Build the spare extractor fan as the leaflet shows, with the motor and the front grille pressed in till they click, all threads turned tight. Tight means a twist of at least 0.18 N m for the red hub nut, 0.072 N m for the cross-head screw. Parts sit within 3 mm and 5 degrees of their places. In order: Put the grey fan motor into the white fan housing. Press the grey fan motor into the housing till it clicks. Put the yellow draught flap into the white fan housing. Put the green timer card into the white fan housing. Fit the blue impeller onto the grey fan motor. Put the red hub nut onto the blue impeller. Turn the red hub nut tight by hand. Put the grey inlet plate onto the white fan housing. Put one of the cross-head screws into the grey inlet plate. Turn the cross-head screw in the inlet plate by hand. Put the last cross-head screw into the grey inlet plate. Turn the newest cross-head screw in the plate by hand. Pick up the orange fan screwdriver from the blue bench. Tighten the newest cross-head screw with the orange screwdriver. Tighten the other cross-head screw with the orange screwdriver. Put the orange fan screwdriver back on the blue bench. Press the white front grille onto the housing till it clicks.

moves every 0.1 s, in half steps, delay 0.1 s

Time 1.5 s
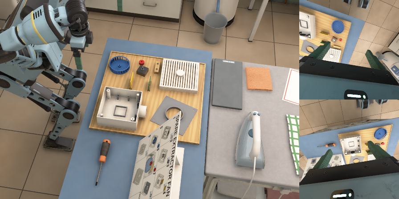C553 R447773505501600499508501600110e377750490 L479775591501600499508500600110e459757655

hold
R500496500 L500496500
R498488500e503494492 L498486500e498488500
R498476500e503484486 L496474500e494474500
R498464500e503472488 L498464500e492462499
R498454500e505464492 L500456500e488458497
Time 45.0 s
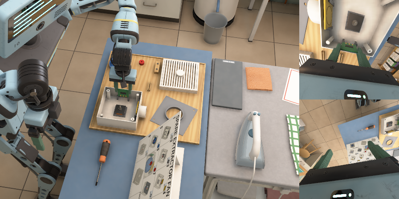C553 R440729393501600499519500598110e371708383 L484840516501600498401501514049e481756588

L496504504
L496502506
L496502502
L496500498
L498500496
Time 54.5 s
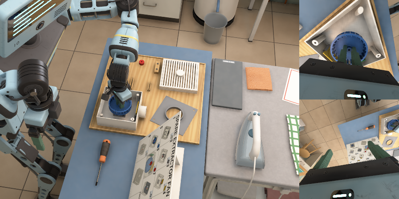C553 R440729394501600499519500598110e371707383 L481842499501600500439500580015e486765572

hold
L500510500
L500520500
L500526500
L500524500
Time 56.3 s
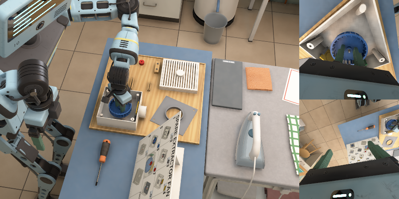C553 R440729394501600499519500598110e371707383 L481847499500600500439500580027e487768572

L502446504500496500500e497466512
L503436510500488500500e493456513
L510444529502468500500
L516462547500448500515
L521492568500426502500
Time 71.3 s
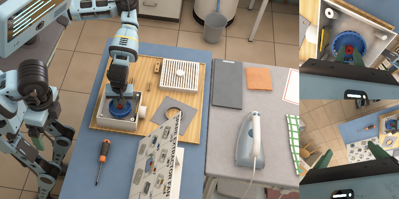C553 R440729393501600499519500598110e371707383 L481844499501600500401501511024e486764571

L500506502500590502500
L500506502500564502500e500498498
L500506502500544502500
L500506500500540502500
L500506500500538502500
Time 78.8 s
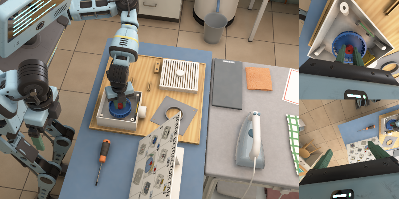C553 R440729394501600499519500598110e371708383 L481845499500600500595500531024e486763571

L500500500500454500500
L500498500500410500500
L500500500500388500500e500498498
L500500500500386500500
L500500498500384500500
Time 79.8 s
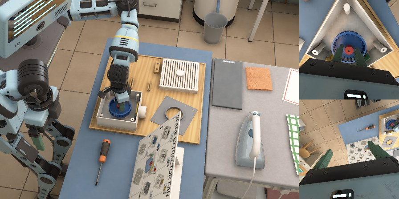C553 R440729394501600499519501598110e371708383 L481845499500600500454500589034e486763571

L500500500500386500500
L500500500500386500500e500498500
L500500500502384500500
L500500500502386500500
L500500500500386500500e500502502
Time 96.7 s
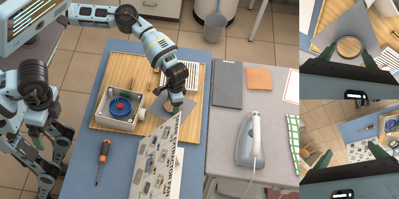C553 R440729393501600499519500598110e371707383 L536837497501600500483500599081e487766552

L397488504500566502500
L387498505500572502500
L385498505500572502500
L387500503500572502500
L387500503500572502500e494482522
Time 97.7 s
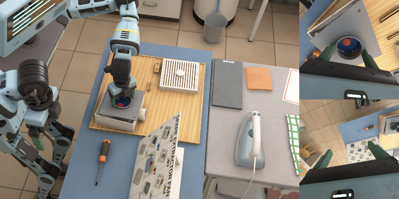C553 R440729393501600499519500598110e371707383 L483835499501600500585499553081e485755571

hold
L500500500500500500500
hold
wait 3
L500510500
L500520500
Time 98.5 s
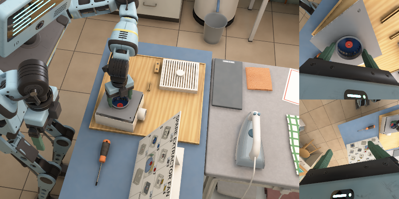C553 R440729394501600499519500598110e371707383 L481835499501600500587499550081e485755571

L500522500
L500518500
L500510500
hold
hold
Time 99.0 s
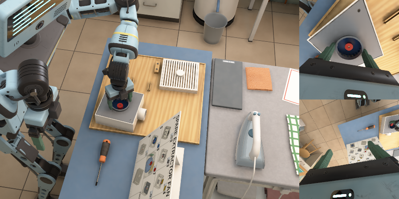C553 R440729394501600499519501598110e371707383 L481840499501600500587499550081e486758570

hold
hold
L500500500
L500500500500500500512
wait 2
L500498500
hold
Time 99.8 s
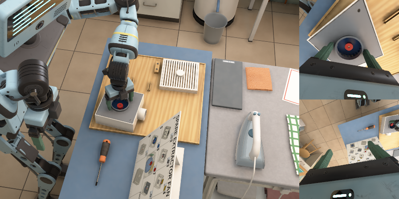C553 R440729394501600499519500598110e371707383 L481840499501600500587499550093e486758570

hold
hold
L500486500
L502470504498494500500
L509460513498476500500e492474521
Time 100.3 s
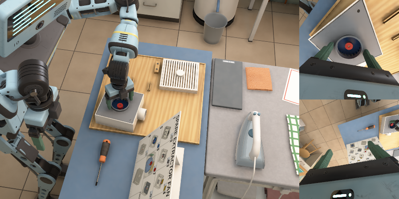C553 R440729393501600499519500598110e371707383 L481837499501600500586499550093e486757570

L518462526500454500460e490470529
L529478542502430500460e489482539
L536494553500410500460e488494553
L537506557500400500460e488502553
L539508559500396500467e486502549
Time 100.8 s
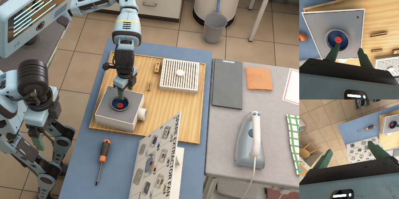C553 R440729393501600499519500598110e371708383 L488832509501600500543500590053e483752580

L541506560500396500500e484500547
L539510559500396500500e482500549
L539514559500396500500e485504541
L539514559500396500500e483506541
L537520561500396500500e485512537
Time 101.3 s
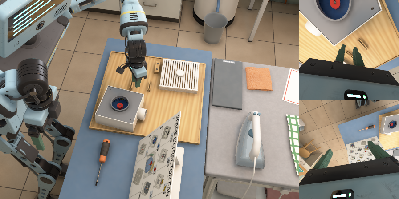C553 R440729394501600499519501598110e371707383 L498835525500600500449500586024e478752593

L543512558500396498500e483504535
L537520561502396500500e485512533
L539516559502394500500e486508529
L541518560500394498500e486508527
L541516558500396498500e486520529
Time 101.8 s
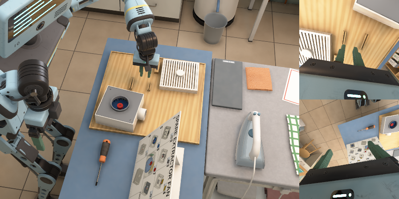C553 R440729394501600499519500598110e371708383 L509839541500600500400500506024e474755602

L539518559500396500500e485530531
L539518559500398500500
L537518557502402500500
L534516551502410500500
L525516538502432498500
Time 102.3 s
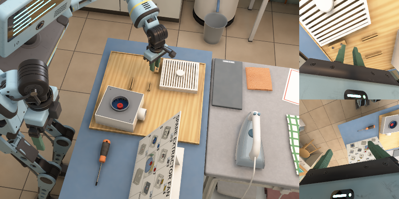C553 R440729394501600499519501598110e371707383 L520843557500600500437500422024e471761609

L516510523500458498500
L507506511500480500500
L502502502500494500500
hold
hold
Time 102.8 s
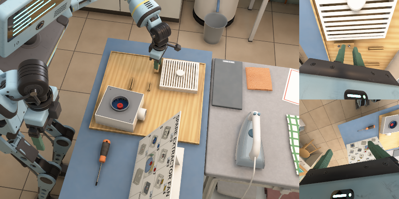C553 R440729393501600499519500598110e371707383 L523846562500600500461500408024e470762610

hold
L498514500
L496528502
L496532502e507506493
L498524500
L500512498
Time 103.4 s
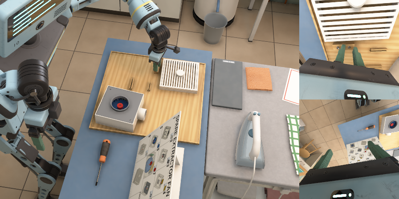C553 R440729394501600499519501598110e371707383 L522850562500600500461500408024e471764610

hold
hold
L500502500500500500476
hold
hold
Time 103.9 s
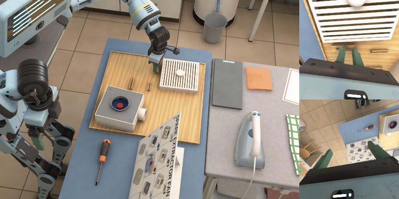C553 R440729394501600499519501598110e371707383 L522851561500600500461500408014e471764609

hold
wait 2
L502490500
L502478500
L500468500
L494468498500498500500
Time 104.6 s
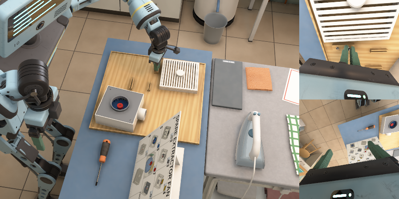C553 R440729394501600499519501598110e371707383 L522849562500600500461500408008e471763610

L483464487500490500500
L470458475500478500500
L451462462500464500500
L436472451502454502500
L426480442502448502500e503478492
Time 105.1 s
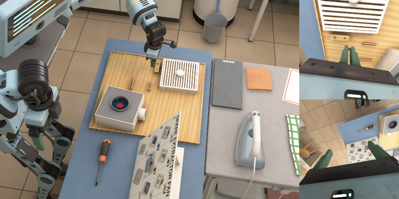C553 R440729394501600499519500598110e371707383 L516839557501600500476500403008e468759612

L423484438500444500500e507476485
L421486437500442500500
L423486438500442500500
L421486437500442500500
L421486439500444500500
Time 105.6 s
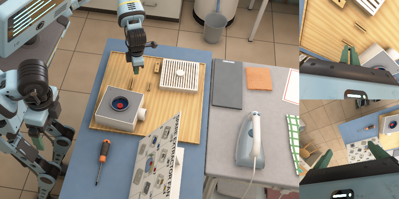C553 R440729394501600499519501598110e371707383 L495835540501600501527500404008e470753607

L421486437500442500500e522474456
L425488440500444500500e525476444
L432496446500450502500e523480444
L442504453498456502500
L460512471500470500500
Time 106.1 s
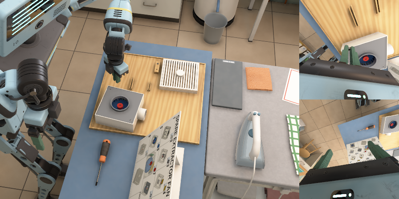C553 R440728393501600499519501598110e371707383 L475832524501600501570500428008e476747594

L479508482500484500500
L491508493500492500500
hold
hold
hold
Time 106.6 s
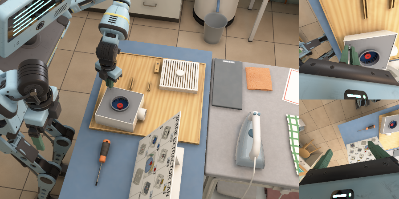C553 R440729394501600499519501598110e371707383 L469834519501600501580500440008e479747588

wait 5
L500510500
L502520498
L502522498498500502500
L502518500
L500510500500500500500
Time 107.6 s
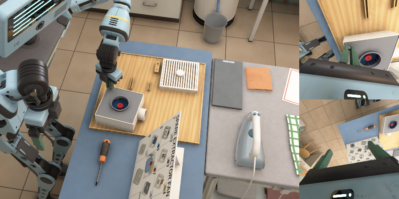C553 R440729393501600499519500598110e371707383 L469837519500600500580500440008e480749588

hold
hold
hold
L500502500500548500500
L502504502498596500500e500498500
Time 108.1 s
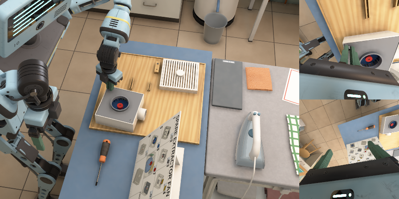C553 R440729393501600499519500598110e371707383 L469838519500600500580500440008e480750587

L502504502498616500500
L500504500500616500500
L498504500500618500500e502496496
L500502500498616500500
L500500500498614500500
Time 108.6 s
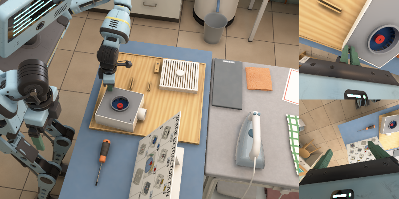C553 R440729394501600499519500598110e371707383 L469839519500600500492500400008e480750587

L500498500500616500500e500496498
L500498500500614500500
L500498500500614500500
L500498500500612500500e500496498
L500498500498616502500
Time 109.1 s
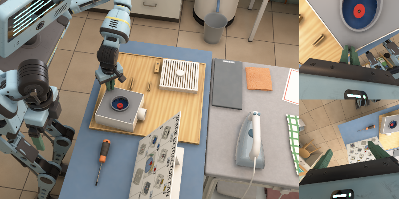C553 R440729393501600499519501598110e371707383 L469840519500600500409500458008e480750587

L500498500498614502500e498496498
L500498500500614500500
L500498500500616500500
L500498498498614500500e500498498
L500498500498612500500
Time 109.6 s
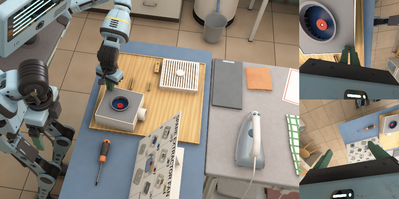C553 R440729393501600499519501598110e371707383 L469840519500600500420500560008e480750587

L500498500500614500500e502498498
L500498500500616502500e500498496
L500498500500616502500
L500500500498614500500e500496498
L498500500498614500500
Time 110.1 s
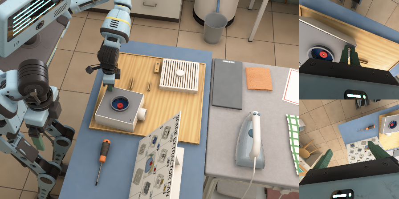C553 R440729394501600499519500598110e371707383 L469840519499600500513500599008e480749587

L498500500500614500500
L498500500500614502500e502498498
L500498500500604502510
L500498500500528500500
L500498500500438500500e500498502
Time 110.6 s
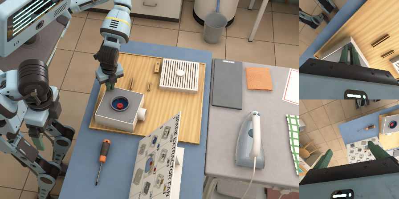C553 R440729393501600499519500598110e371707383 L469840519500600501592500539016e480749586

L500498500500390500500
L500498500500380500500e500498502
L500500500500382500500
L500500500502384500500e502500500
L500500500502386500500
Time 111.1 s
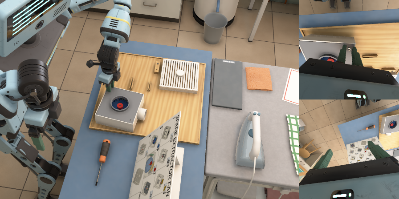C553 R440729393501600499519500598110e371707383 L469839519499600500531500595018e480749587

L500500500500386498500e500500500
L500500500500386498500
L500500500500386500500e500500500
L500500500500386500500
L500500500500388500500e500500498
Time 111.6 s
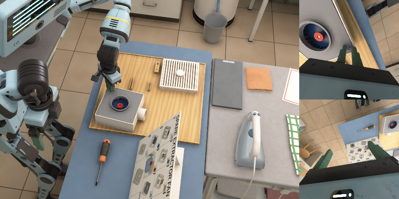C553 R440729394501600499519500598110e371707383 L469839519500600499431500573018e480749587

L500500500500386500500
L500500500502386500500e502500498
L500500500502384500500
L500500500500386500500e500500498
L500500500500386500500
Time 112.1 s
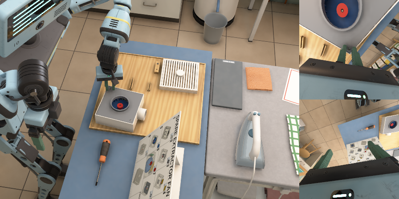C553 R440729394501600499519500598110e371707383 L469839519500600500403500476018e480750587

L500500500502388500500e502500498
L500500500502386500500
L500500500502386498500e502498498
L500500500500386498500
L500500500500386500500e500498500
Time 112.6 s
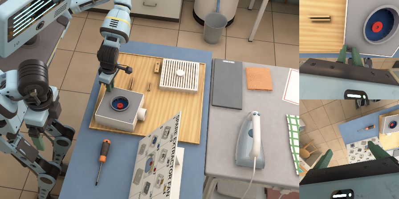C553 R440729393501600499519500598110e371707383 L469839519500600500474500404018e480750587

L500500500500384500500
L500500500502384500500
L500500500502398500482e502498498
L500500500500478500500
L500500500500564500500
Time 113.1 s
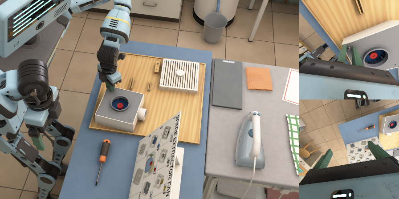C553 R440729394501600499519501598110e371707383 L469839519500600500570500428013e480750587

L500500500500606500500e502498500
L500500500498614500500
L500500500498614500500e498496500
L500500500500616502500
L500500500500616502500
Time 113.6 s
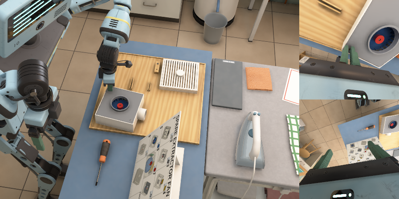C553 R440729394501600499519501598110e371707383 L469839519500600500493500400008e480750587

L500500500498614500500e500498502
L500500500498614500500
L500500500498614502500e500498500
L500500500500598502500
L500500500500568500500
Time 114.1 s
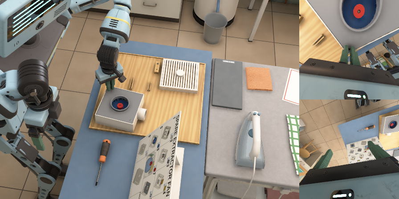C553 R440729394501600499519501598110e371707383 L469839519500600500409500458008e480749587

L500500500498546500500
L500500500498538500500
L500500500500538500500e500496496
L500500500500538500500
L500500500500550500500
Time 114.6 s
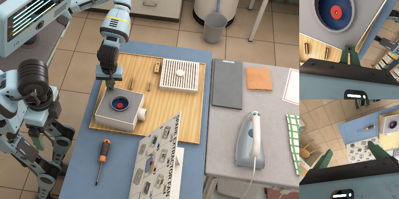C553 R440729394501600499519501598110e371707383 L469839519500600499400500506008e480749587

L500500500500578500500e502500498
L500500500500604502500e500498496
L500500500500614502500
L500500500498614500500e500498498
L500500500498614500500
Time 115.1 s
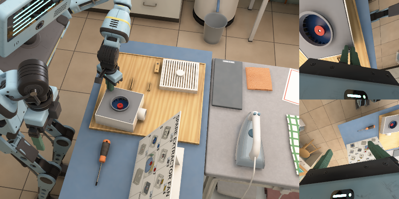C553 R440729393501600499519500598110e371707383 L469839519499600500433500574008e480749587

L500500500500614500500e502498496
L500500500500614502500
L500500500500616502500e502498498
L500500500498614500500
L500500500498614500500e500498498
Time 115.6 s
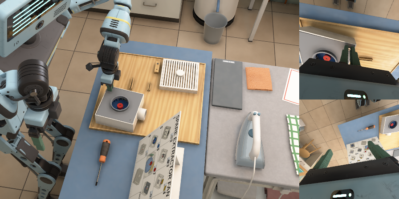C553 R440729394501600499519501598110e371707383 L469839519499600500533500594008e480749586

L500500500498614500500
L500500500500612502500e502498496
L500500500500580502500
L500500500500536500500
hold
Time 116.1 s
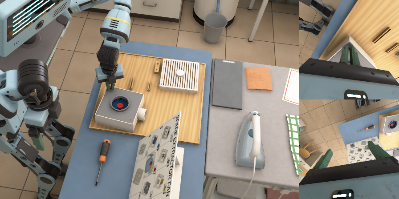C553 R440729393501600499519500598110e371707383 L469839519500600501596500527008e480748586

hold
L500502500
L500502500500500500510
hold
hold
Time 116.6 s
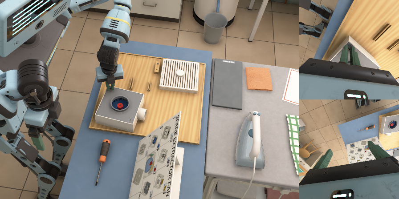C553 R440729394501600499519500598110e371707383 L469839519500600501597500523015e480749586

hold
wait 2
L502488502500494500500
L506478504500486500500
L515474513500464500500e486482521
L524478524500442500506e482482529
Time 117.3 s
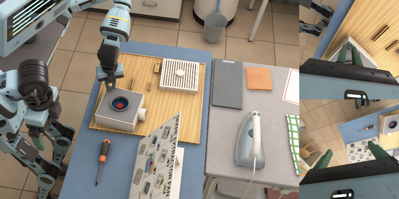C553 R440729393501600499519500598110e371707383 L470837520500600500596500528018e479748587

L533486533500420500500
L541496537500404498500
L543504538502398498500e486524549
L543508538502398500500
L541510539500398500500
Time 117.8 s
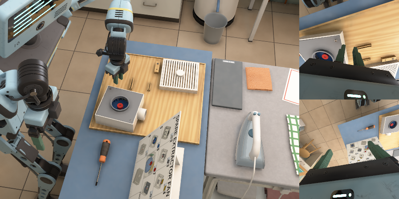C553 R440729394501600499519500598110e371708383 L479834528500600500550500586024e475748598

L541510539500398498500
L541512539502398500500e487528537
L543510540502396500500
L543510540502398498500
L541512539502398498500
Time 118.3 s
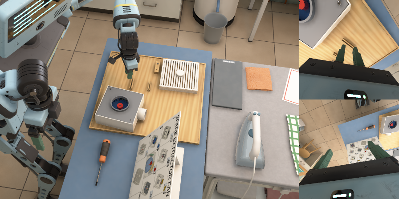C553 R440729394501600499519500598110e371708383 L490837539499600500458500591024e470755608

L541512537500398498500e489508517
L541510537500398498500e489502515
L543510538500398500500e488518519
L541512537500400500500e491526517
L543512540502398500500
